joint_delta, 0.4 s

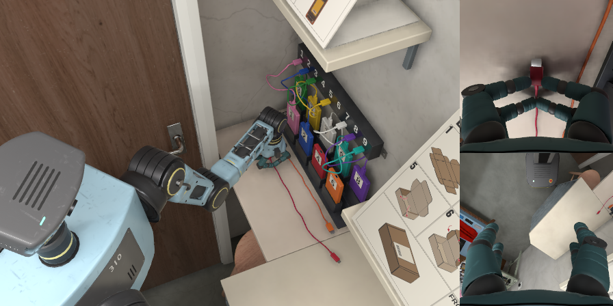R joints 150 29 -103 96 144 -103 -23, 331 -81 565, 0 0 -100, 0 100 0, 112, tips 19 -66 131, 19 66 131, -19 66 131, -19 -66 131. L joints 2 23 81 69 0 -92 150, 123 673 -1, -2 1 -100, 62 78 0, 11, tips 19 13 108, 19 -14 108, -19 -6 110, -19 6 110. Torso joints 850. Base. Camera 502 -124 1240, -34 50 -80, 87 49 -6

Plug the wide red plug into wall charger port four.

L500498500499499504500509t500505501i500496501m500489500r500512499 B500500500
